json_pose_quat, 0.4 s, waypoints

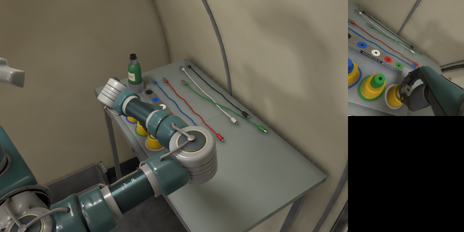R 501 61 73, 3 -2 -100, 94 -33 3, 14, tips 14 35 123, 24 62 125, 6 66 124, -10 43 56, -22 42 51. Base. Camera 76 -530 794, 49 56 -67, 75 -66 0
{"arm": {"position": [0.501, 0.061, 0.073], "rotation": [0.015, 0.817, 0.577, 0.008], "gripper": 0.014, "thumb": [0.014, 0.035, 0.123], "index": [0.024, 0.062, 0.125], "middle": [0.006, 0.066, 0.124], "ring": [-0.010, 0.043, 0.056], "little": [-0.022, 0.042, 0.051]}, "base": [0.000, 0.000, 0.000]}

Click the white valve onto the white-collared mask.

{"arm": {"position": [0.500, 0.060, 0.073], "rotation": [0.011, 0.816, 0.577, 0.003], "gripper": 0.000, "thumb": [0.018, 0.060, 0.113], "index": [0.022, 0.050, 0.121], "middle": [0.006, 0.052, 0.120], "ring": [-0.011, 0.043, 0.056]}}
